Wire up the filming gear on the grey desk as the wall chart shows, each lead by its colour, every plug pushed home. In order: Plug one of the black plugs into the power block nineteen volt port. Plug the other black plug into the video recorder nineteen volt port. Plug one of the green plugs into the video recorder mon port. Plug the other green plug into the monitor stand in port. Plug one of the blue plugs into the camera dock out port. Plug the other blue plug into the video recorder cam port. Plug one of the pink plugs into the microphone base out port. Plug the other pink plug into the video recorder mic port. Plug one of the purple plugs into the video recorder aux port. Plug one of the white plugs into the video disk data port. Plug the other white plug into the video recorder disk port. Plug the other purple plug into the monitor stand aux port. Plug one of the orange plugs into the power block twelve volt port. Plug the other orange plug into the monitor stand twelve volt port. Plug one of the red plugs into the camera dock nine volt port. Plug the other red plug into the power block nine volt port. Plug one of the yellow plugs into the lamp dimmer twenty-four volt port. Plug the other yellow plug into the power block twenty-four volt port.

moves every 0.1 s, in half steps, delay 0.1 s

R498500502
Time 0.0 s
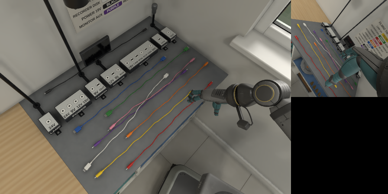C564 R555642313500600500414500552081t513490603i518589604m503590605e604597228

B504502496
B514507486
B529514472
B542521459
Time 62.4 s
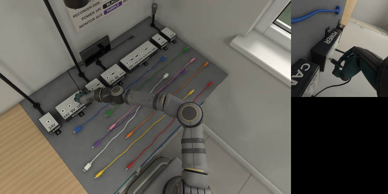C564 R430697351437544564425488435001t516529591i516547592m506538552e547655308

R494512504t501512493i501487492
Rt501515492i501485490
Rt503517490i502483488m500500501
Rt504519488i504481486
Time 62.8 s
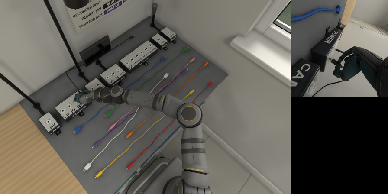C564 R429698352437543565425488435001t515529590i516547592m506538552e546656308

Rt504521487i505480485
Rt504523485i505479483
hold
R498504498
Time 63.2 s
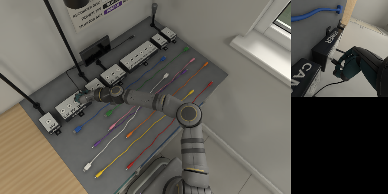C564 R429698352437544565425488435001t515529590i515547592m506538553e546656308

R500496500
R502484500
R514468495502500502500
R527458490e541484495
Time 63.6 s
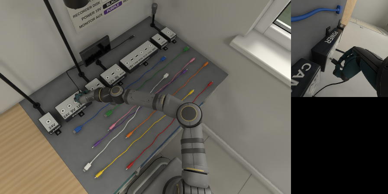C564 R429698352437544564425488435000t515529590i516547592m506538553e546656308

R529464490
R521478494500500502500
hold
R502496500
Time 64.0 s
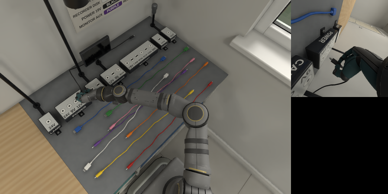C564 R433692350437543565425488435000t516529591i516547592m506538553e551654308

hold
hold
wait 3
R494504502508498499500
R488510503518496497500
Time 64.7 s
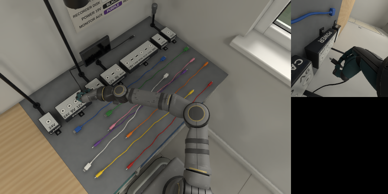C564 R433692350437543565425487435000t516529591i516547592m506538553e551654308

R484514503526492498500
R482516505528492496500e490536503
R480516502530490496500e488538503
R480518504528492496500
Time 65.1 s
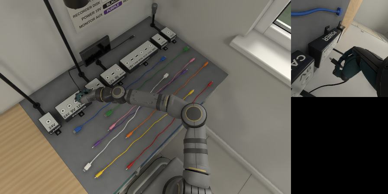C564 R431694351435536567427497431000t516529591i516547592m506538553e550656308

R484518503
R488518503512498499500
R494514502
R498510500
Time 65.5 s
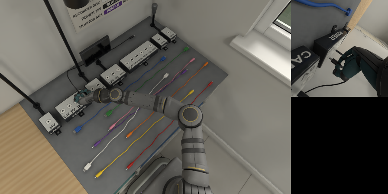C564 R428696352433529569429505429000t516529591i516547592m506538553e548661308

R508506499
R512504499
R510504499
R500506500e502516498
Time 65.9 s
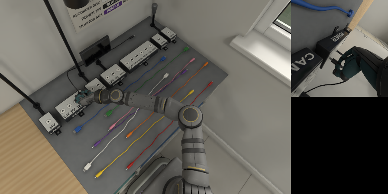C564 R429697351433529569429506429000t516529591i515547592m506538553e548662308

R496508502
R496510504
R496510502
hold
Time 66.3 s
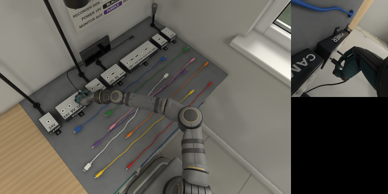C564 R429698352433529569429506430000t516529591i515547592m506538553e548664308

hold
hold
R500512502500498500500
R504518502
R504522502
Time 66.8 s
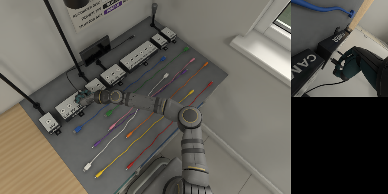C564 R429698352433529569429506429000t515529591i515547592m506538553e548665308

R506524502
hold
hold
hold
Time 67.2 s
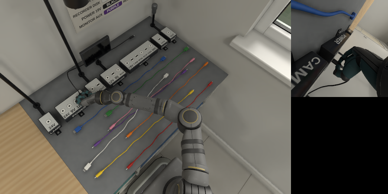C564 R429700351433528568430505429000t514530590i515547592m506538553e548667308

hold
hold
R500506502t502512493i503487492
R498498500t499500500i500499500
R498494500t500499500i500501500
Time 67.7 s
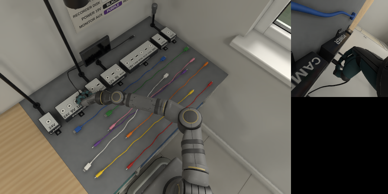C564 R429700351433528568430505429001t514529590i515548592m506538553e549667308

R498488500t500498500i500501500
R498480500t500498500i500502500
R500474500t500498500i500502500
R500478500t500498500i500503500
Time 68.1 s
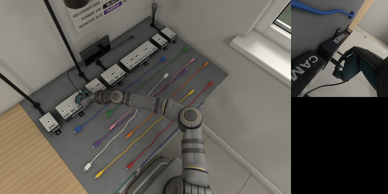C564 R429698351433529568430506429005t515527591i515550593m506538553e549665308

Ri500503499m500500501
Rt500501500i500502499m500499505
Ri500500499m500500505
Rm500500505
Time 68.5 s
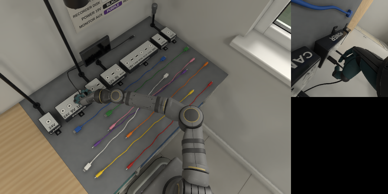C564 R429696351433529568430506429007t515526591i515553592m506537556e549663308

Rm500500505
hold
hold
Rm500500502
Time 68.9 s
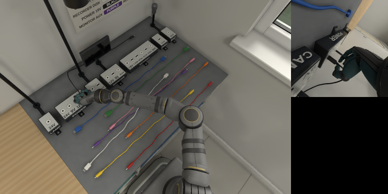C564 R429696351433529568430506429005t515527591i515552592m506537562e549663308

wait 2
R511490489
R522482478498500500500
R531470468492504497500
R533464466485508493500
